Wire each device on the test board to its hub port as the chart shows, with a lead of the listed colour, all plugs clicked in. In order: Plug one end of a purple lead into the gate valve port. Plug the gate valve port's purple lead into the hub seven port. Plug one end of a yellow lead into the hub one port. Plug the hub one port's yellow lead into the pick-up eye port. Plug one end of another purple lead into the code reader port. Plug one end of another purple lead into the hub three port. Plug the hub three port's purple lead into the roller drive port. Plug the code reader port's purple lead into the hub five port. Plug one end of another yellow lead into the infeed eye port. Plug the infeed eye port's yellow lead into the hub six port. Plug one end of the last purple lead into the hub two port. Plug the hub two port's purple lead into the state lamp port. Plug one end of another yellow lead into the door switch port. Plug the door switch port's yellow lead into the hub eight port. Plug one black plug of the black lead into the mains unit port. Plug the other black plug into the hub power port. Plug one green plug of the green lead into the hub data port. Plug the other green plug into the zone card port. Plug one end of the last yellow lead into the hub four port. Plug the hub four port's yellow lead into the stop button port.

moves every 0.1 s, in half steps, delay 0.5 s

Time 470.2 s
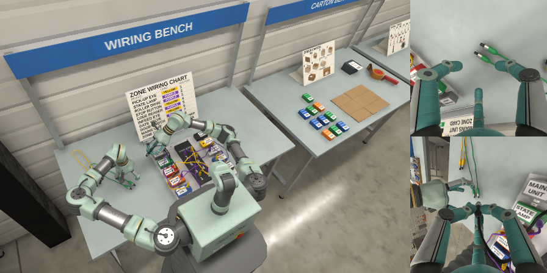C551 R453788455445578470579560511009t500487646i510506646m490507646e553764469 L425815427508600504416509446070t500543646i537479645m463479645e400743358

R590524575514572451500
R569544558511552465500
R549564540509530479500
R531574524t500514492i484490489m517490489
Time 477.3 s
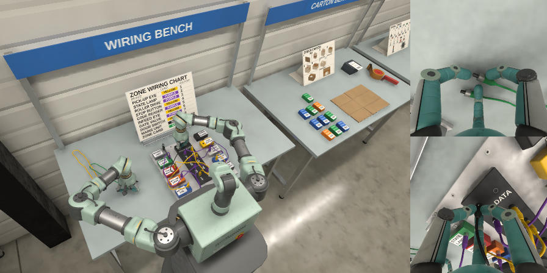C551 R489817486499600500571500430008t500487646i509507645m491506646e559757471 L424832419500600500417500444029t500523632i520489632m481489633e400752356

Lt500495500i497502500m503502500
Li496502500m504503500
Lt500495500i496502500m504503500
Lt500499500i498501500m502501500
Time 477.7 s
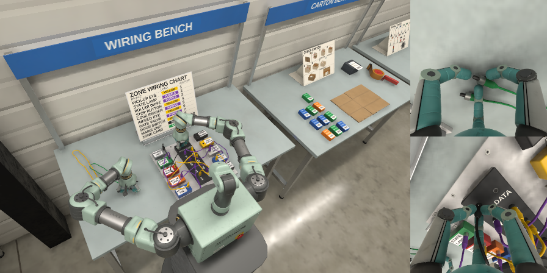C551 R489817486499600500571500430008t500487646i509507645m491506646e559757471 L424834419500600500417500444029t500523632i520489632m481489633e400753357

Lt500498499i496502498m504502498
Lt500495496i492505494m508505494
Lt500495497i493504495m507504495
Lt500495497i493504496m507504496
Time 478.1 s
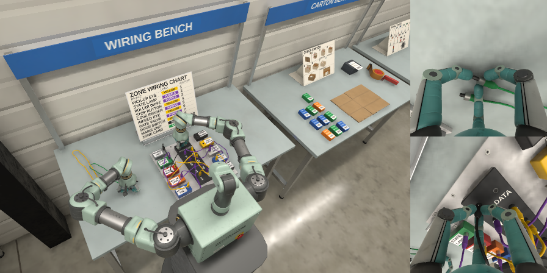C551 R489817486499600500571500430008t500487646i509507645m491506646e559757471 L424834419500600500417500444022t500519632i517490633m483490633e400753357

Li496502498m506505496
Lt500494498i496502499m507506496
L502496499m506506496
L502490499i497501499m505506496
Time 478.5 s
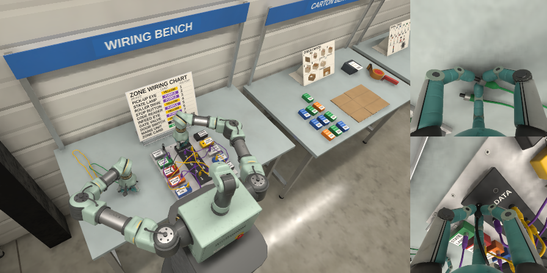C551 R489817486499600500571500430008t500487646i509507645m491507646e559757471 L424834419500600500417500444014t500516631i512493629m487492631e400753357

L502480499t500497498i498501500m504506497e502486504
Re495514498 L503464501i500500501m502505498e503474503
L503450501i499500500m503506497
L502452499t500494496i496502497m506507495
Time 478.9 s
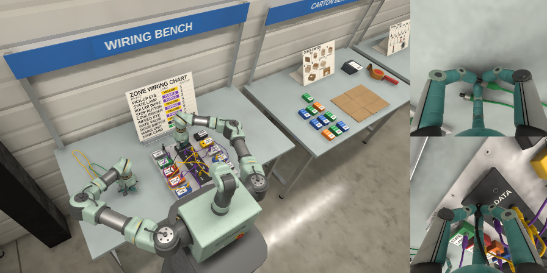C551 R489817486499600500571500430008t500487646i509507645m491507646e559757471 L424834419500600500417500444013t500515631i511494630m488491631e400753357

L502460499i495503496m507507494
Lt500492496i494503497m508508494
Li495503498
hold
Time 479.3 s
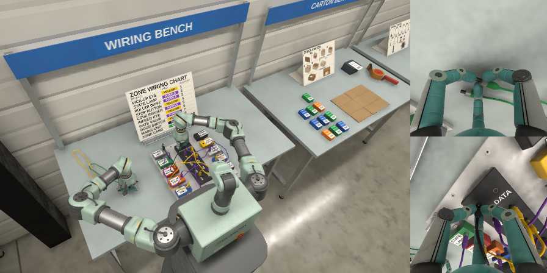C551 R489817486499600500571500430008t500487646i509507645m491507646e559757471 L424831419500600500417500444013t500516632i511493631m487492632e400751357

hold
hold
hold
L500498500i497502498m507509494
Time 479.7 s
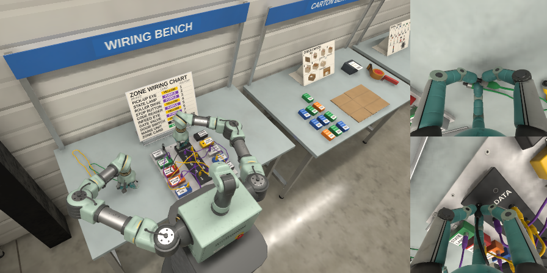C551 R489817486499600500571500430008t500487646i509507645m491507646e559758471 L424826419500600500417500444012t500515632i510494630m487492632e400747356

hold
hold
L500498500
Li498501499
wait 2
R503510497
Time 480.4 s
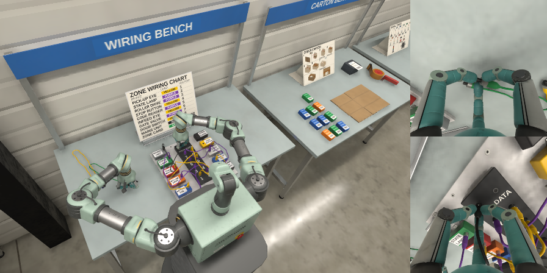C551 R489817486499600500571500430008t500487646i509507645m491507646e559758471 L424826419500600500417500444012t500515632i510494631m487492632e400747356

R503508497
R504502498
R504496498 Li499501500
R504492498
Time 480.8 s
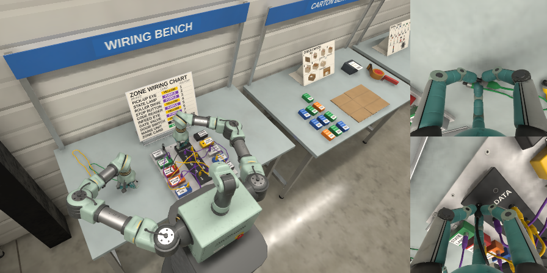C551 R489817486499600500571500430008t500487646i509507645m491506646e559758471 L424826419500600500417500444012t500515632i510494631m487492632e400747356

R503490497
R501490497
R501490497t500512494i487491492m514491491
Rt500514493i485490490m516490489
Rt500515492i482489488m519488487
Rt500517491i480488486m520487486
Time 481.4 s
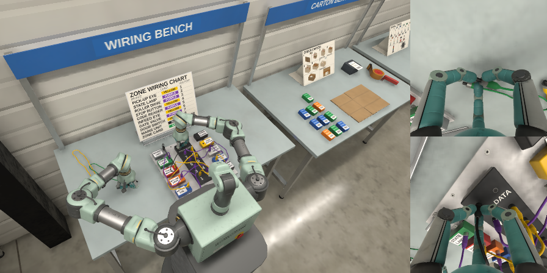C551 R489817486500600500571500430008t500487646i509507645m490506646e559757471 L424826419500600500417500444013t500515632i511493632m487492632e400747356

hold
hold
Rt500515492i483489488m518489487 L497492499503500501500i500501499m507509494
Rt500506496i493495494m508495494 L493480503507500501500
Rt500496499i504501499m496501499 L481456512515500500500
